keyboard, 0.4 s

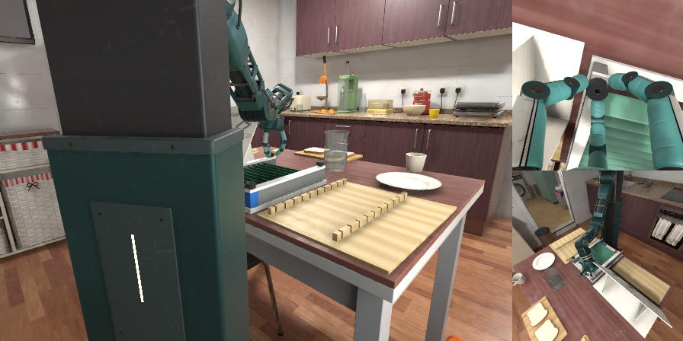R 56 234 1147, -1 100 6, 48 6 -88, 29, tips 0 -22 152, 21 12 152, -19 11 153. Base. Camera 322, -1 26 97, 100 2 0

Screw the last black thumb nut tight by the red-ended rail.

> d1 w1 q1 x18 thumb 0 2 -1 index -2 -2 -1 middle 2 -1 -2
